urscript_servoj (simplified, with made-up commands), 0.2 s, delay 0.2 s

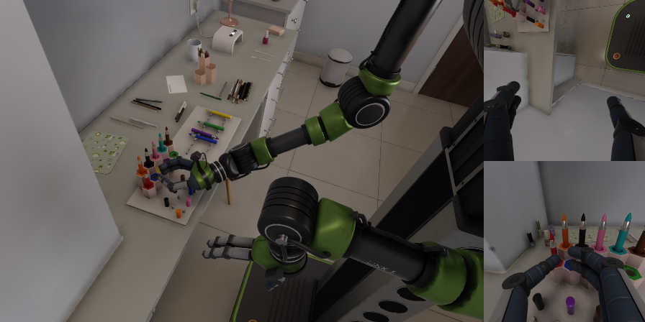R joints -23 -4 63 124 -31 -36, 544 -5 95, 96 15 -22, 16 -99 3, 11, tips 0 -15 145, 12 14 146, -12 13 146. L joints 1 -42 140 0 -110 -1, 245 222 206, 47 0 -88, -88 0 -47, 126, tips 0 75 145, 12 -74 147, -12 -74 147. Torso joints 740. Base. Camera 230 463 785, 13 -65 -75, -95 -31 11
right: servoj([-0.4100, -0.0761, 1.1064, 2.1600, -0.5468, -0.6353])
right: rq_move(233)
right: set_thumb([0.000, -0.015, 0.145])
right: set_index([0.012, 0.014, 0.146])
right: set_middle([-0.012, 0.013, 0.146])
left: servoj([0.0104, -0.7291, 2.4374, 0.0003, -1.9170, -0.0095])
left: rq_move(0)
left: set_thumb([0.000, 0.075, 0.145])
left: set_index([0.012, -0.074, 0.147])
left: set_middle([-0.012, -0.074, 0.147])
set_torso([0.740])
set_base([0.000, 0.000, 0.0000])

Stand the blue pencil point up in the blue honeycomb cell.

right: servoj([-0.2749, -0.2145, 1.5423, 1.0749, -0.5894, 0.6499])
right: rq_move(231)
right: set_thumb([0.000, -0.015, 0.146])
right: set_index([0.012, 0.014, 0.147])
right: set_middle([-0.012, 0.015, 0.146])
left: servoj([0.0091, -0.7295, 2.4376, 0.0002, -1.9167, -0.0081])
